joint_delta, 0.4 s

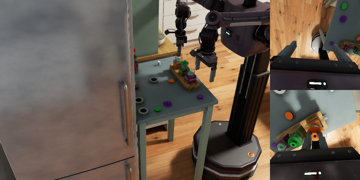R joints 121 72 -122 137 -81 5 3, 326 -265 1024, -1 1 -100, -50 -86 -1, 21. L joints 144 33 -134 100 -75 41 145, 488 216 1195, 0 0 -100, 0 -100 0, 110. Torso joints 801. Base. Camera 1314 1222 2058, -32 -73 -60, -91 42 -3

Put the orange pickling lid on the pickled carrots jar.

R489498495496509488497479 B500500500
